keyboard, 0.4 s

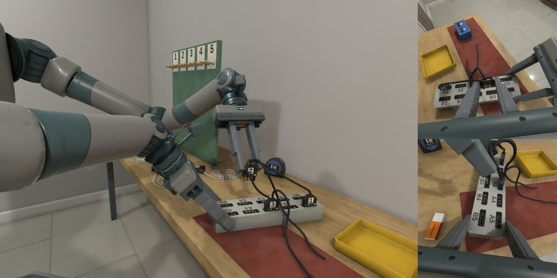R 42 293 468, 65 75 15, 23 0 -97, 75. L 104 187 502, 16 76 -64, -97 0 -23, 34. Camera 321, 1 24 97, 100 -3 0

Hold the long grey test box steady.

R> d3 w1 e1 x10 L> a1 f37 s1 x34
